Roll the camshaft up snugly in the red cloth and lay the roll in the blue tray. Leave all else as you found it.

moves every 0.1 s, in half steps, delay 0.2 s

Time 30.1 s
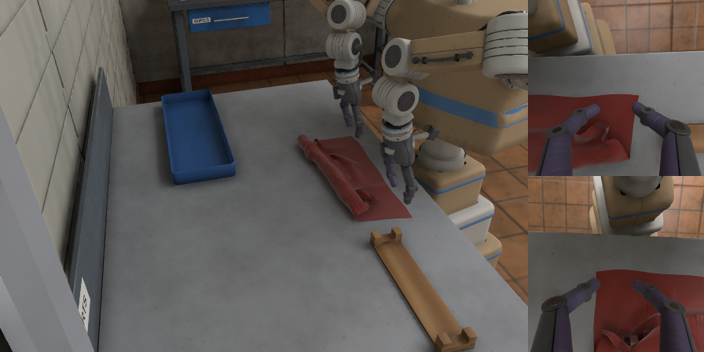C534 R554657538517598504523500403046t500468646i500531646e519565580 L568657465517598504523500403046t500532646i500468646e595565430

R500522496500494500500 L500522498500504500500
R500528496500494500500 L502528498
R500524498500494502500 L502524498500502502500
R502518500 L502518500
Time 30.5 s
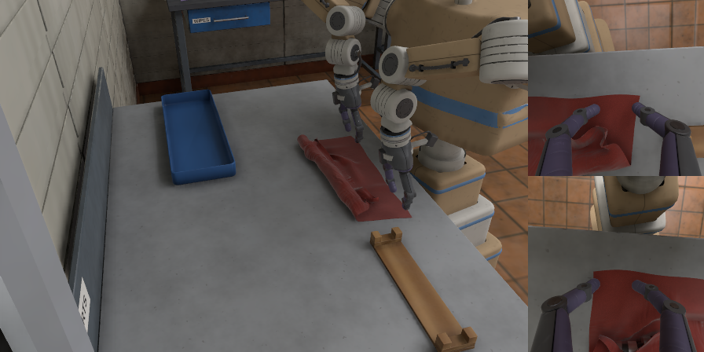C534 R553662537517598505527500404046t500468646i500531646e519569577 L568662465517598504522500402046t500532646i500468646e593569430

R502512502 L502510502
R500506502 L502506502
hold
hold
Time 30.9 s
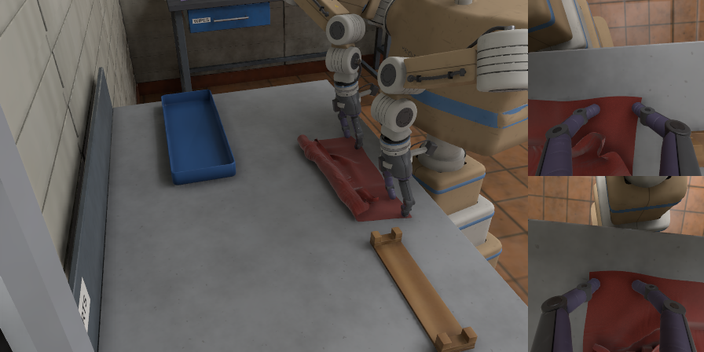C534 R553665536516599505528500404046t500468646i500531646e519571575 L568665464517599504521500402046t500532646i500469646e592571429

R502502500t500505500i500496500 L500500504t500496500i500504500
L501502506
R502500498t500505500i500496501 L501502506t500496500i500504500
R504500496t500505500i500496501 L501502508t500496500i500504500
R503500494t500505500i500496500 L501502510t500496500
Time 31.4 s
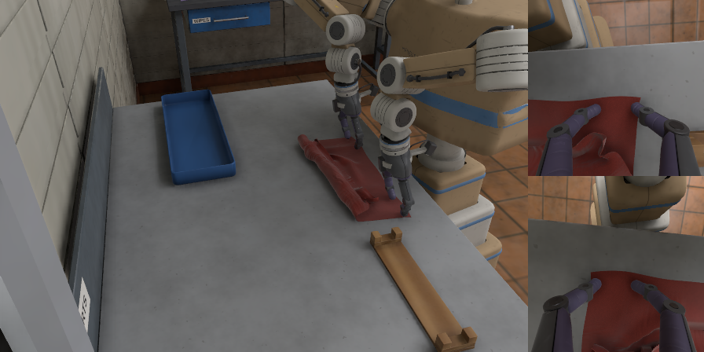C534 R553665536516599505528500404040t500472646i500529646e519571575 L568665465517599504521500402041t500529646i500471646e592571430

R504502496t500505500i500496500 L501502510t500496501i500504501
R504502496t500505500i500496500 L501502510t500496501i500504501
R504500496 L501502510t500496500i500504500
R503500494t500505500i500497501 L501502510t500495500i500504500
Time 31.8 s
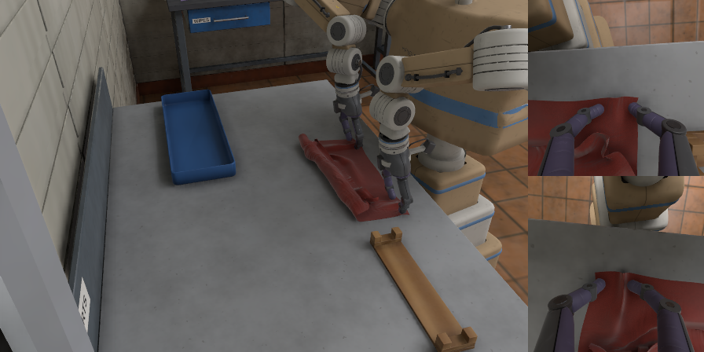C534 R554665535516599505528501404030t500477646i500524646e519571573 L568665466517599503521500402033t500525646i500476646e591571431

R503500494t500505500i500497501 L499502510t500495500i500504500
R505500493t500505500i500497501 L499502510t500495500i500504500
R506502495t500505500i500496500 L501502510t500496500i500504500
R504502496t500505500i500496500 L501502510t500496500i500504500
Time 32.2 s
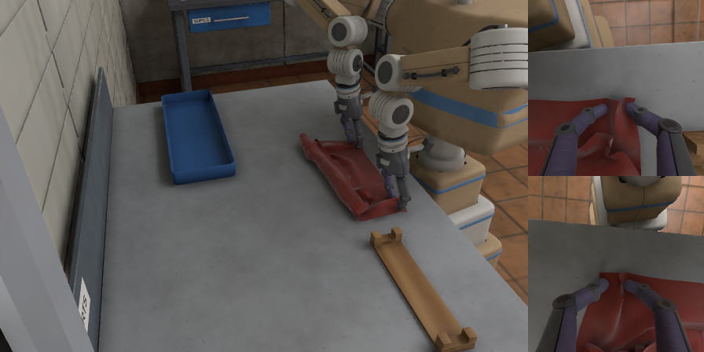C534 R554665533516599506528501404019t500483646i500518646e520571572 L567665468517599503521500402022t500520646i500481646e590571432

R504502496t500505500i500496500 L501502508t500496501i500503501
R504502496t500505500 L501502508i500503501
R504502496t500504500i500496500 L501502508t500496501i500504501
R504502496t500504500 L501502508t500495500i500504500
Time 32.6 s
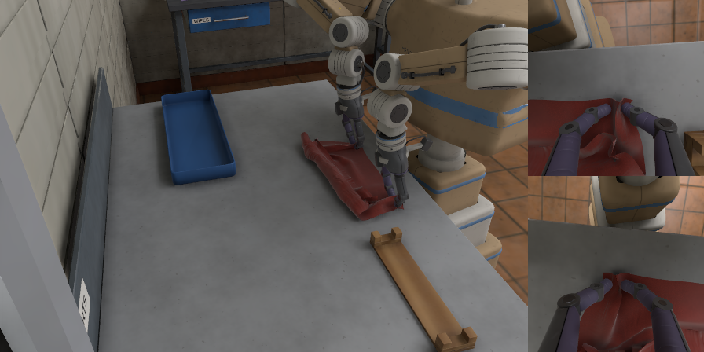C534 R554665532516599506528501404009t500488646i500514646e520571571 L567665469517599503521500402012t500514646i500486646e589571433

R504502496t500504500i500496500 L501502506t500495500i500505500
Rt500504500 L500502504t500495500i500505500
Rt500504500i500496500 Lt500496500
Rt500505500i500496500 Lt500501500i500506500
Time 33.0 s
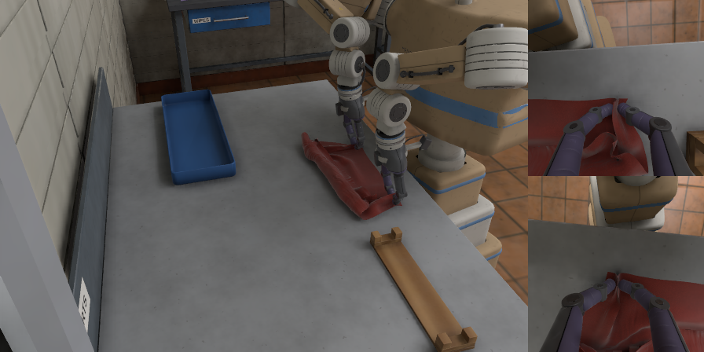C534 R555665531516599506528501404002t500492646i500510646e521571570 L567665470517599504521500402002t500509646i500491647e589571433

R502502500t500505500i500495500 Lt500493497i500511495
Rt500502499i500498499 L502504502t500480490i500527484
Rt500512494i500483492 Lt500469481i500540470
Rt500524486i500467480 Lt500467479i500543466
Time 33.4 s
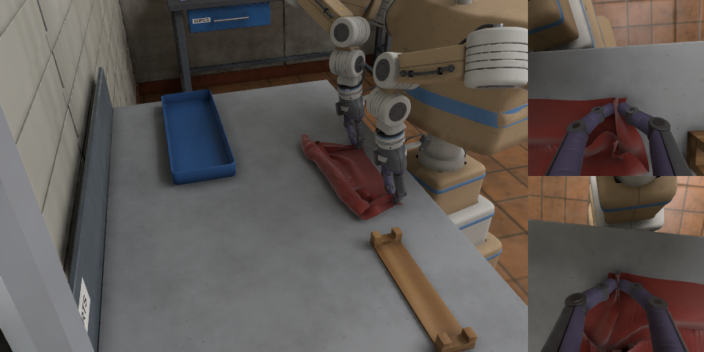C534 R555665531516599506528501404001t500493647i500510648e521571570 L567665470517599504521500402000t500509646i500492647e589571433

R502498500t500533477i500455466 L502498502t500468479
R500492500 L500492502
R490478499 L492478499
R476462498498502500500t500528483i500461474 L480462498
R459454496t500523488i500468482 L470454499
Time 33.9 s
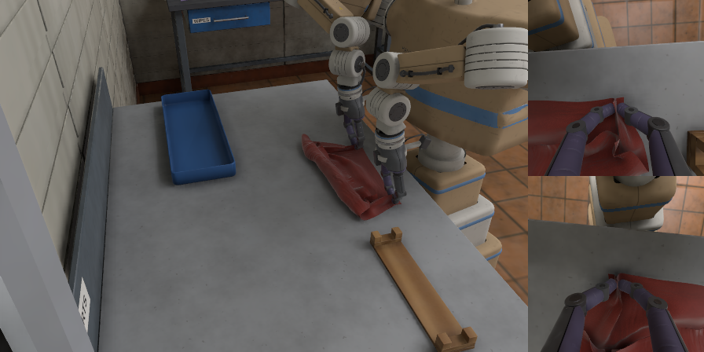C534 R554664531516599506528501404000t500494646i500510647e521570571 L566664470517598504521500402000t500509646i500492647e589570433

R445454495500504500500t500517492i500475488e504468524 L458454498498498502500
R433460492500504502500 L447460495
R422468487500504504500t500517491 L441468494498498502500e482482542
R418480488500504504500 L439480492498498504500
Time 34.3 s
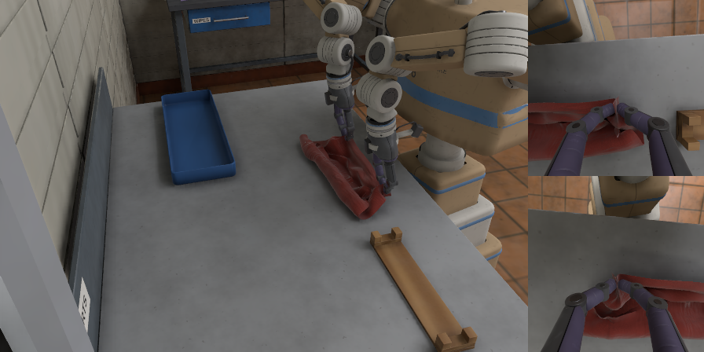C534 R544655529516599504526500403000t500493647i500510647e521563577 L558655469516599504522500402000t500509646i500492647e588565439

R420488488498502504500 L439488490
R424500485499502506500t500521489i500471484 L447500491498500504500
R428512485499502506500t500523486i500467480 L455512492499500506500
R439524488499500506500t500526484i500463476 L463524491499500508500
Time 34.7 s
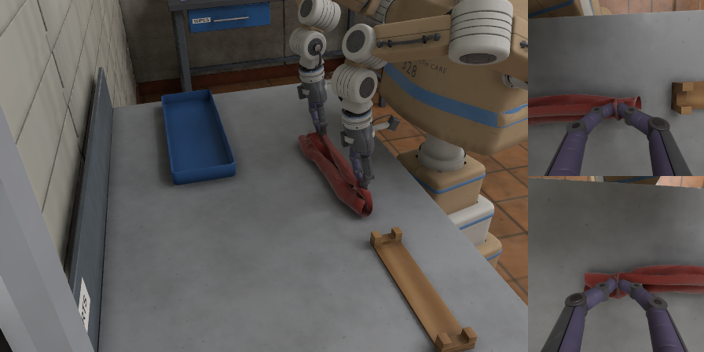C534 R525651526514599504524500403000t500493647i500510647e522563575 L544652467515599503523500403000t500509646i500492647e583564447

R453536490499500508500t500529481i500459472 L473534495499500508500
R471540493499500508500t500531479i500456468 L484540496497500506500
R486540497499500506500t500532478i500455466 L494542499497500506500
R496532500499500506500 L502534502
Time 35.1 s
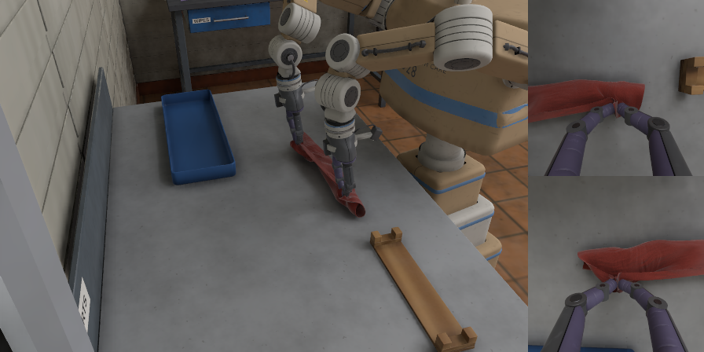C534 R513658523510599503523501403000t500494646i500510647e522568571 L536658465510599503523500403000t500508646i500492647e580570449

R502522502 L504524502500500504500
R504512504 L506518501
R502504504498502502500
R502500504 L508508501498500500500
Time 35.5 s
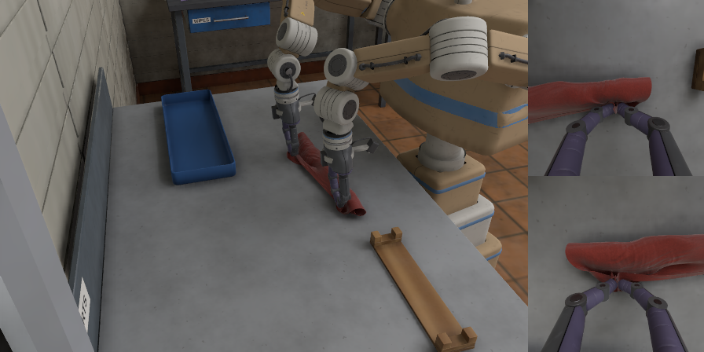C534 R512665523507600502524500403000t500494646i500510647e520572570 L535664465507600502523501403000t500509646i500492646e579573448

hold
hold
Rt500527482i500460472 L508508497t500472482i500538472
R501498506t500504494i500485490e504496496 Lt500491493i500517489
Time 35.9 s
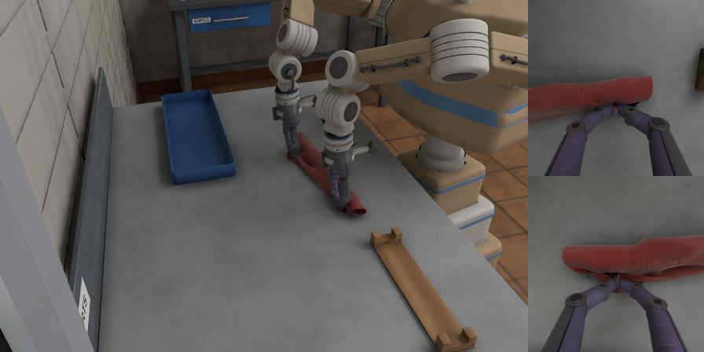C534 R512665523507600501523500403000t500494646i500510647e520572571 L535664465506600502523500403000t500509646i500492646e580573447

R501498508t500475500i500518500 L508508495t500514499i500488499
R499498510t500467501i500531501 L507506493t500523501i500477501
R499498508t500467501i500536501 L507502493t500524501i500472502
R501498508t500484500i500529499 L506498495t500512501i500477502
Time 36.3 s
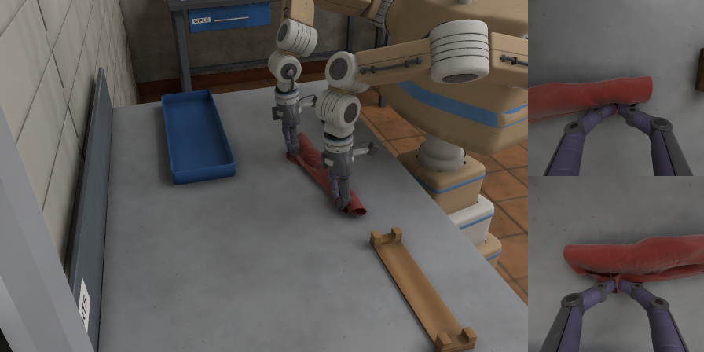C534 R511665523507600501523500403018t500481646i500516645e520571572 L535665464507600502523500403009t500515645i500489644e580573447

R501498508t500495500i500520498 L504498496t500503500i500484500
R501498506i500512498 L504496496t500499500i500498500
R499498506t500501500i500498501 L504496496i500504500
R499496506i500491502 L503496494t500499500i500506500
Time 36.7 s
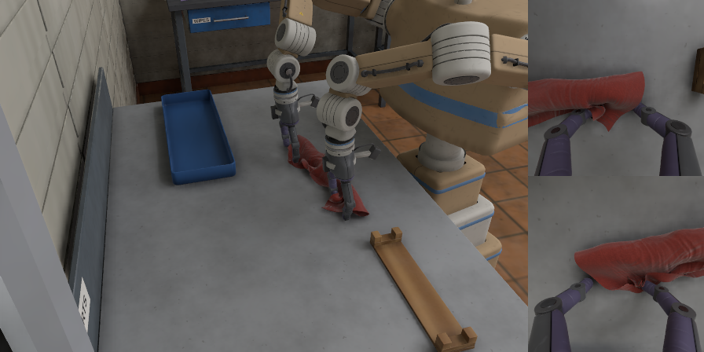C534 R510665525507600501523500403075t500458646i500550645e520571573 L536665463507600502523500403053t500533646i500463646e580573446

R497496506i500490502 L499496492
R492494505 L497494490i500502500
R486488505 L493490491
R484480504 L489482489
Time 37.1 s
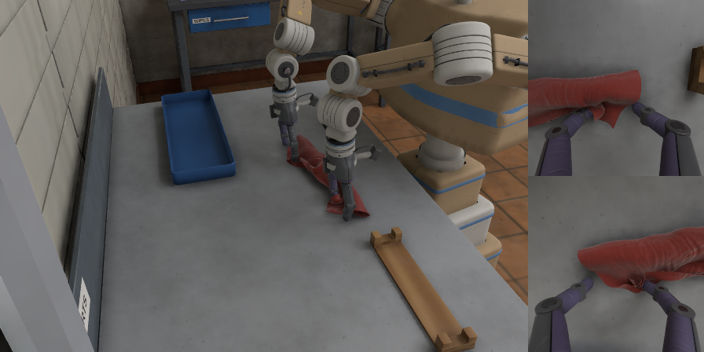C534 R509665526507600501523500403068t500458646i500543647e519570574 L535665461506600502523500403047t500532646i500468646e580573446

R482462502 L487462487
R484448500500496500500 L491444487500498502500
R497454492500486502500 L501436472499496508500
R511470485498478502500 L516434452495496513500e541452468
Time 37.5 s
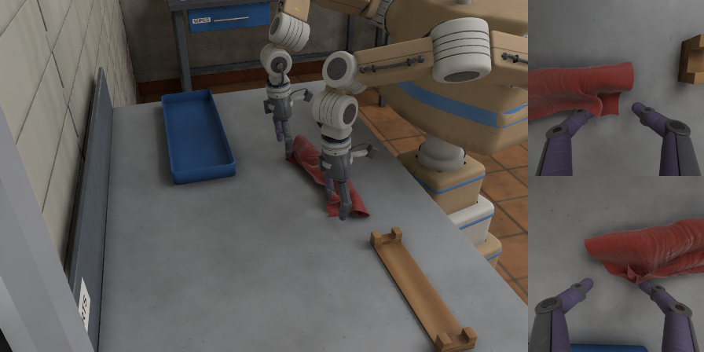C534 R505659526507600501523500403066t500458646i500542647e521567574 L532659458506600502523500403046t500532646i500469646e581570447

R520482480496470502500 L530430433494494519500
R524490480496464502500 L537432426494492521500
R526496477496462502500 L532446439496494518500
R526496477496462502500 L522462458495496513500
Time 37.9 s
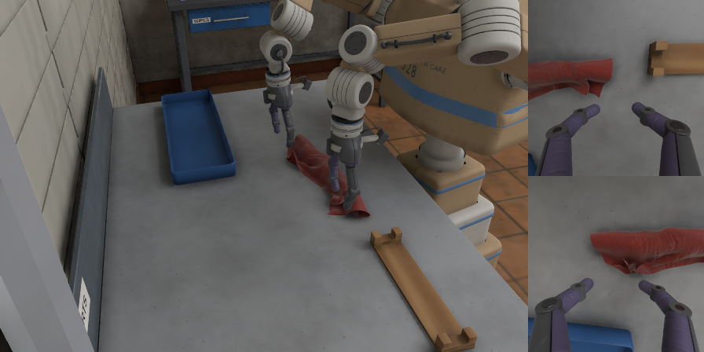C534 R507653523505600501541499409066t500458646i500542647e524563572 L536645447495600498527500404046t500532646i500469646e595559435

R524496480496462502500 L512478479497498506500
R524496480496462502500
R524496482496462500500e517490484
R526494479494462501500
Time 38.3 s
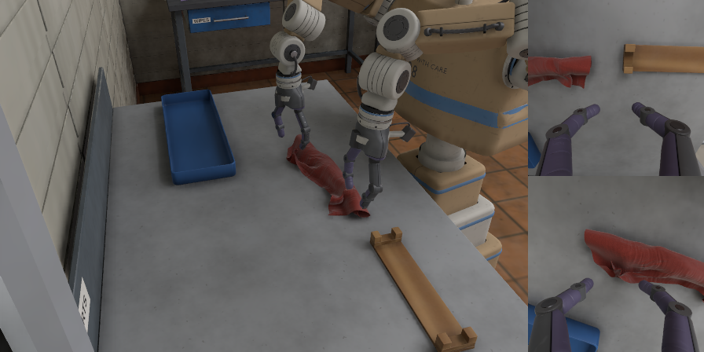C534 R512653517503600500566498425066t500458646i500542647e527562568 L539638438486599496529500404046t500532646i500469646e602556430

R526494479494462503500
R526496479496462502500
R526494479496462502500
R524494480496462502500
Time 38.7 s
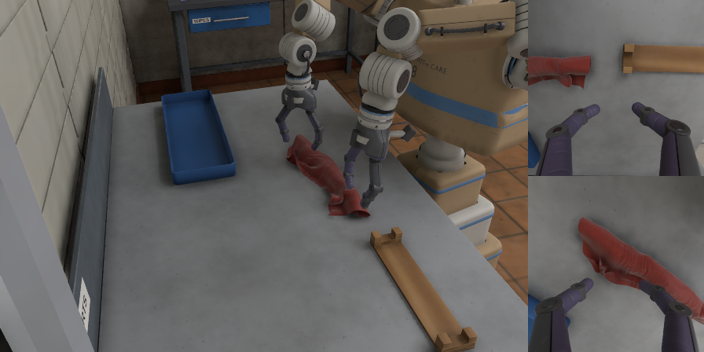C534 R518652512502600497585497447066t500458646i500542647e530560565 L539638438487599496529500404046t500532646i500469646e602556430

R524494480494462503500
R526496479494464503500
R526496479496462502500
R526494479496462500500
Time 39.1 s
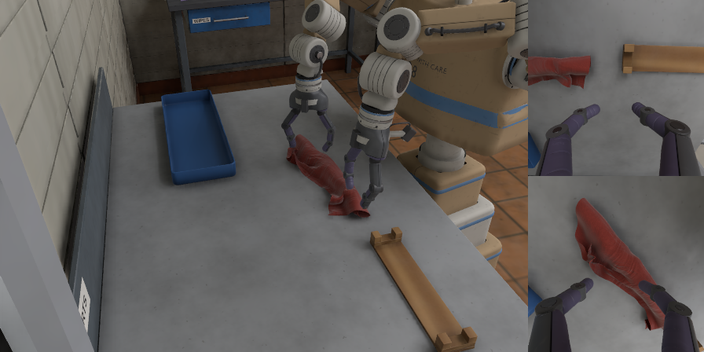C534 R523651507501600495596497474066t500458646i500542647e533558563 L539638438487599496529500404046t500532646i500469646e601556430

R524494480496462500500
R524494480494462503500
R526496479494462503500
R524496480496464502500
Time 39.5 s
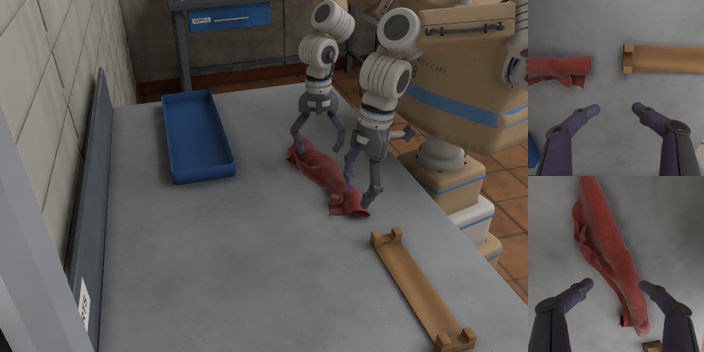C534 R528651502502600493600498503066t500458646i500542647e536557560 L539638438487599496529500404046t500532646i500469646e601556431

R519496484496470502500
R513496491496480500500
R510496497498488500500
hold
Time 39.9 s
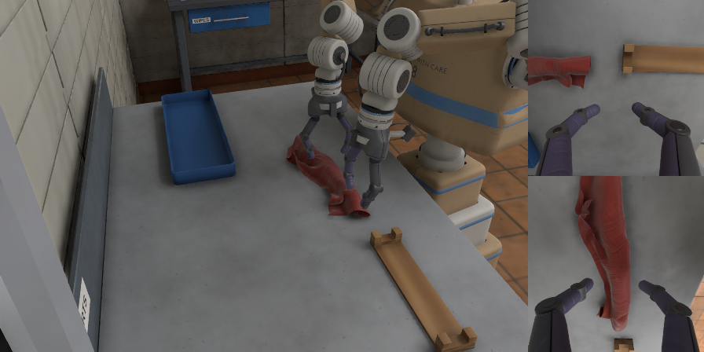C534 R533651497502600490596500527066t500458646i500542647e539557557 L539638438487599496529500404046t500532646i500469646e601556431

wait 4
R500498504 L500498504
hold
R500498504
hold
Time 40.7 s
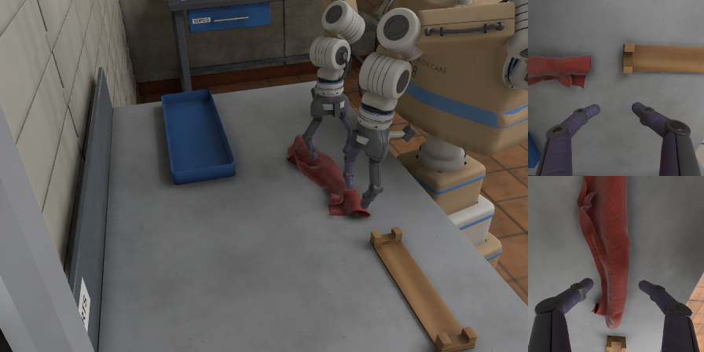C534 R533651497503599490595500530066t500458646i500542647e539557557 L539638439487599496529500404046t500532646i500469646e601556431

hold
R500508504t500504500i500495500
R500522504e485524493
R500536502t500504500i500495500e477538492
R500548504500500498500t500505500i500495500e477546488
